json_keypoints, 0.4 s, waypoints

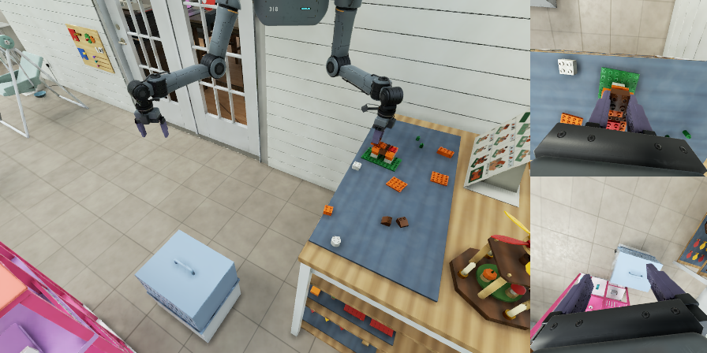R 415 -602 1006, 0 0 -100, 0 100 0, 94. L 371 409 969, -1 0 -100, -82 58 0, 31. Base. Camera 1385 -21 1698, -71 -6 -70, -6 100 -2
{"right": {"points": [414.8, -601.5, 1126.4, 414.7, -658.5, 1006.4, 414.7, -544.5, 1006.4]}, "left": {"points": [371.7, 409.2, 1089.0, 350.5, 423.5, 969.1, 391.7, 394.2, 968.9]}, "base": [0.0, 0.0, 0.000]}

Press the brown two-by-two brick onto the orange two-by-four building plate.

{"right": {"points": [414.7, -601.9, 1126.4, 414.7, -658.9, 1006.4, 414.7, -544.9, 1006.4]}, "left": {"points": [369.7, 407.9, 1082.0, 361.3, 413.5, 962.0, 377.6, 401.9, 962.0]}, "base": [0.1, -0.1, 0.000]}
